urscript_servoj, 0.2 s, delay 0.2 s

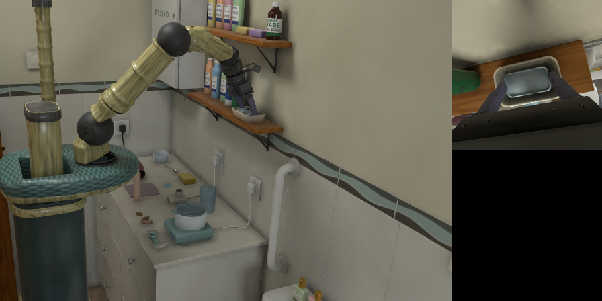R joints 44 38 71 98 122 -51 45, 627 10 518, 45 0 -89, 0 -100 0, 89. Torso joints 900. Camera -222 -1430 924, 44 83 -33, 89 -45 6
servoj([0.7745, 0.6694, 1.2394, 1.7141, 2.1353, -0.8925, 0.7923])
rq_move(48)
set_torso([0.900])

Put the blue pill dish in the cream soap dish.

servoj([0.7478, 0.6988, 1.2154, 1.7049, 2.1297, -0.9040, 0.7909])
rq_move(62)
